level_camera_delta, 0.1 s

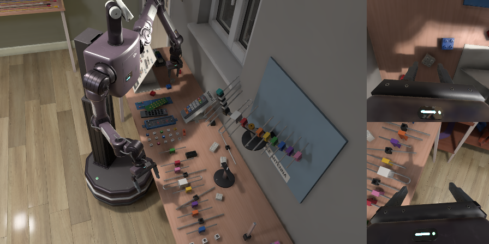R -55 1339 823, 34 88 -34, -71 0 -71, 110. L 52 1387 1754, 0 100 0, -94 0 -34, 50. Base. Camera 1448, 6 73 68, 100 -9 0

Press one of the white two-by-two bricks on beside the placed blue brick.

R499500500 L501511499500500500500
